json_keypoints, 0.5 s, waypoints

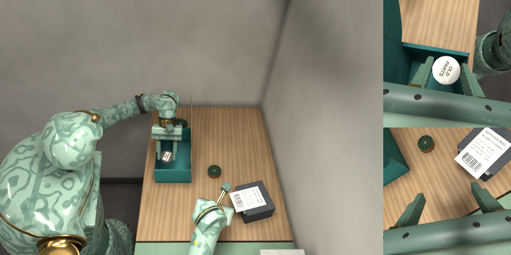R 583 -93 138, 26 53 -81, 89 -45 -1, 84. L 435 136 130, -11 -55 -83, -98 19 1, 48. Base. Camera 439 -481 986, 10 66 -75, 99 -14 1
{"right": {"points": [552.5, -156.6, 234.9, 536.9, -70.0, 138.1, 630.1, -116.5, 137.5]}, "left": {"points": [448.8, 201.4, 229.4, 401.8, 142.2, 130.1, 468.9, 129.2, 129.6]}, "base": [0.0, 0.0, 0.000]}

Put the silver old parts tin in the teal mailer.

{"right": {"points": [552.7, -156.5, 234.7, 537.1, -69.9, 137.9, 630.3, -116.4, 137.3]}, "left": {"points": [459.2, 200.1, 163.2, 417.6, 139.9, 63.7, 475.2, 128.7, 63.7]}, "base": [-0.1, 0.0, 0.000]}
